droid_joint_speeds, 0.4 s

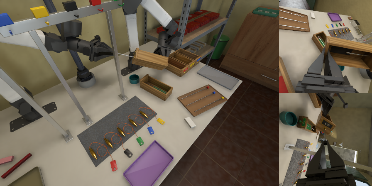R joints 90 -6 126 -8 133 91, 147 146 990, 69 67 -27, 1 37 93, 10. L joints -62 -4 135 77 36 79, 277 359 916, 59 -62 -51, -54 -78 33, 7. Camera 650 -97 1301, -54 41 -74, 62 78 -2

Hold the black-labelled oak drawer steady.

[-0.19, 0.42, -0.24, -0.23, -0.19, -0.08, 0.92, 0.00, 0.00, 0.00, 0.00, 0.00, 0.00, 1.00]
